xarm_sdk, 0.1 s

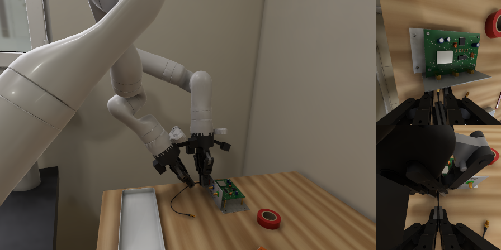R 550 -74 52, 57 -13 -81, -22 -98 0, 1. L 602 -81 52, -6 -31 -95, -18 -93 31, 16. Camera 237 -654 425, 44 85 -28, 89 -45 5
right.set_servo_cartesian([549.9, -74.3, 52.1, 179.8, -35.9, -12.4])
right.set_gripper_position(10)
left.set_servo_cartesian([602.2, -80.9, 52.3, 161.6, 0.2, -10.8])
left.set_gripper_position(160)

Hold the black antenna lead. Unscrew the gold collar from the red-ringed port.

right.set_servo_cartesian([550.0, -74.0, 52.1, 179.8, -35.9, -12.3])
right.set_gripper_position(5)
left.set_servo_cartesian([603.7, -84.4, 54.9, 175.4, -0.1, -10.8])
